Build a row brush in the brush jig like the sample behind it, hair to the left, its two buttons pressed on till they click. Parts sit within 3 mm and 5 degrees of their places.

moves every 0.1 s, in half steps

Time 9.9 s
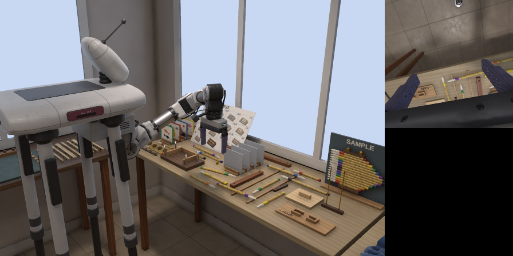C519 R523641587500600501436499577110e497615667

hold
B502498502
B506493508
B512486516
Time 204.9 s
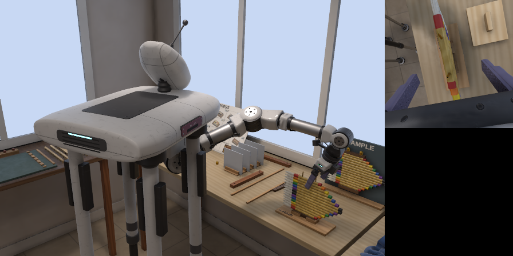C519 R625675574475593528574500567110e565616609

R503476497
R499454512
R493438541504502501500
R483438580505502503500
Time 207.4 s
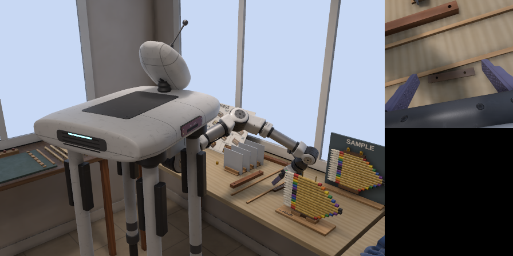C519 R610710647462578550580500561110e554628643

R494522501500504500500
R496534501
R500536502
R500532500
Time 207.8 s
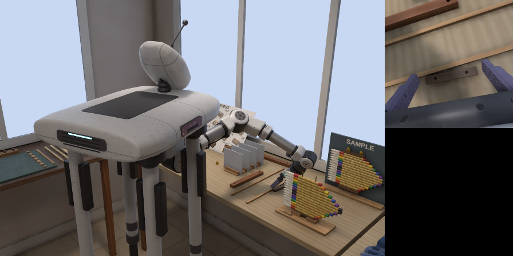C519 R609714647463578551581500559110e554630643

R500524500
R500516500
R500512500
hold
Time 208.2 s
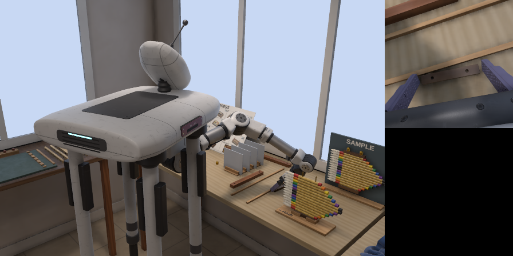C519 R609719648462578551581500559110e555633643

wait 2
R500500500500500500460
R500500500500500500460
R500500500500500500460
hold
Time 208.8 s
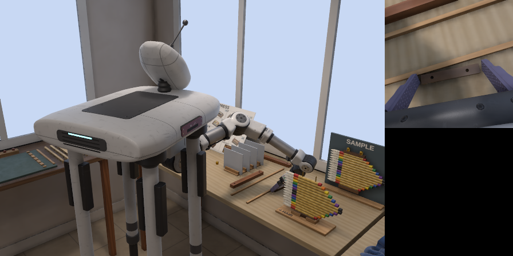C519 R609720647463578551581500559110e555633643

R500500500500500500460
R500500500500500500490
R502490500500500500490
R502474498500500500490
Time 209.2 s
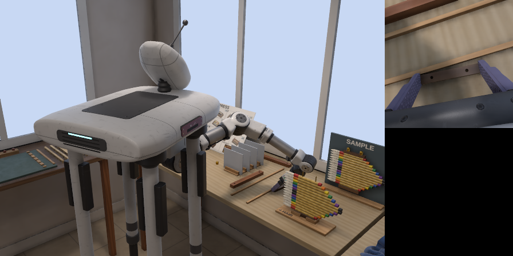C519 R609719647462578551581500559099e555633643

R516448493500506500500
R539424482500516500500
R560406468500528500500
R570400458500542500500
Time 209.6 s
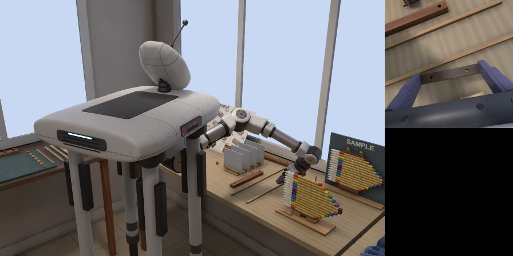C519 R616705644468578554586500551099e555626639

R569398443500554500500
R558400431502562498500
R539408414502568498500e483456492
R519416402500570500500e477474513
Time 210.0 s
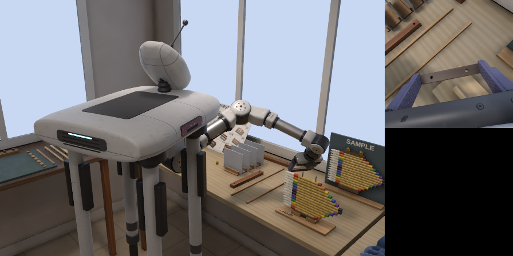C519 R628685630493578563599500511099e555615633

R499422398500570500500e476488526
R488428393500570500500e477496530
R477434387500570500500e481492523
R472440384500566500500e489498514
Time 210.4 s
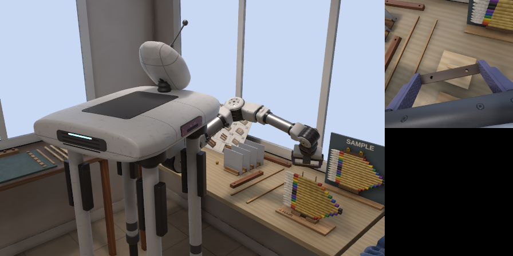C519 R627670608524578558592500461099e550613639

R466444382500560500500e495496503
R459450383500554500500e500490492
R460460391500542500500
R461476404500526500500
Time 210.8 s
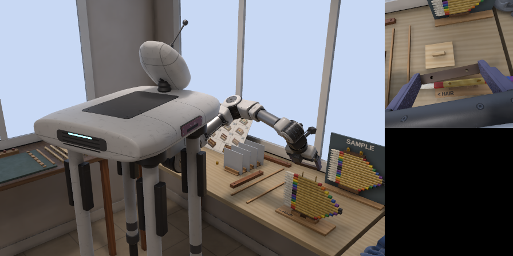C519 R619659584545577545571499429099e549611637

R474498431500512502500
R487516465
R496522491
hold
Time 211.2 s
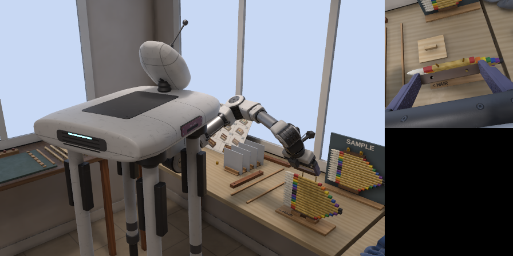C519 R615660575547578542567500426099e552611633

R500504500500502500500
hold
hold
R516502514
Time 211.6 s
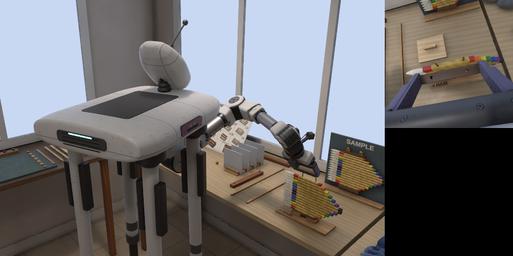C519 R615661575547578542566500425099e552611633

R530504523
R535508526
R528510520500502500500
R516510514
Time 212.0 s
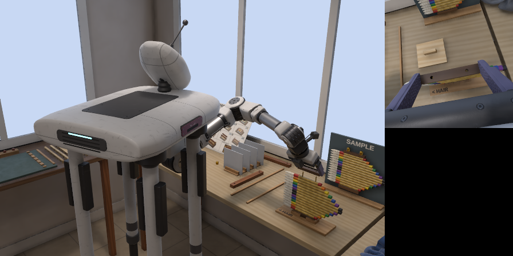C519 R621662579547578541566500425099e552612635

R505512505
R500512500
R500512498
R500512500
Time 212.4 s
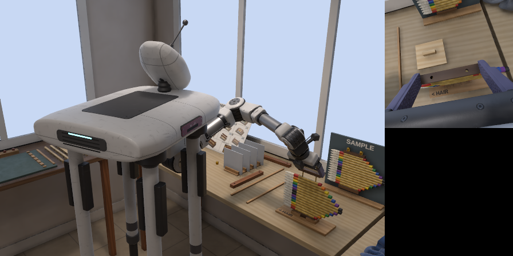C519 R622665580547578541566500424099e552614636

R500512500
hold
R500502500
hold
hold
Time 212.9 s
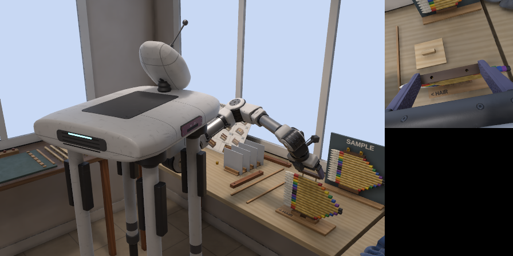C519 R622666580547578541566500424099e553614636

R500512500
R498522500
R498524500
R500518500
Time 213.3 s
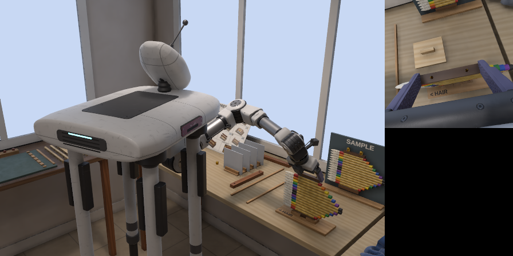C519 R622670580547578541565500424099e553616636

hold
R500504500
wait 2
R500500500500500500511
hold
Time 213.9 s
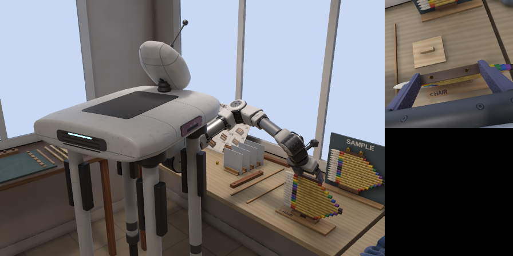C519 R622671580547578541565500424099e553616636

hold
hold
R502498500
R500488500
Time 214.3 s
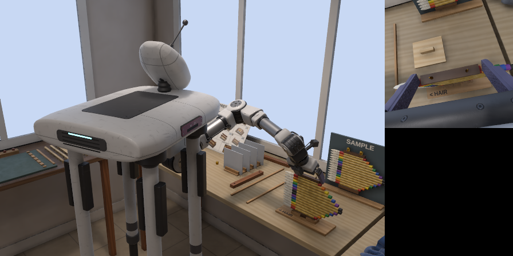C519 R622671580547578541565500424110e553616636

R498476498
R491468492
R483470484
R474476478
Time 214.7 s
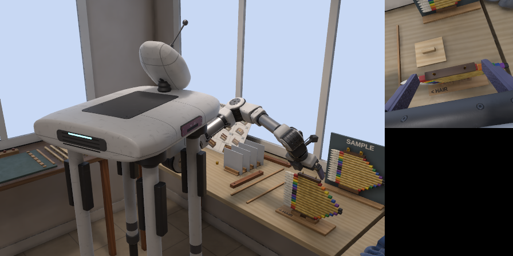C519 R619665578547578541565500424110e553613635

R470482475
R479490483
hold
hold
hold
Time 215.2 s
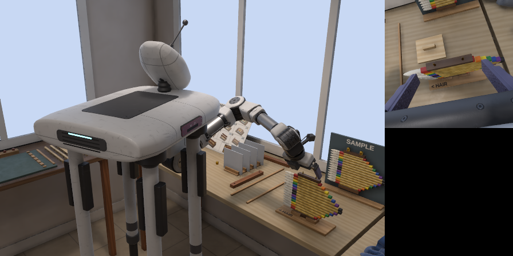C519 R616663575547578541566500424110e552612634

R500484500500500500460
R496466507500500500460
R484452535500502500460
R469454569498506502500e452508570
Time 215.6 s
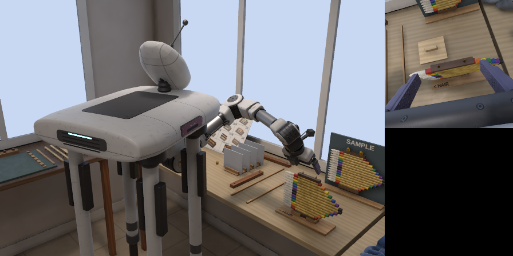C519 R616658576547578541565500424105e549609636

R458470601497508503460e438536601
R453488617497510503460e419544610
R449502622497512503460e399540607
R448506620497514505500e385536598
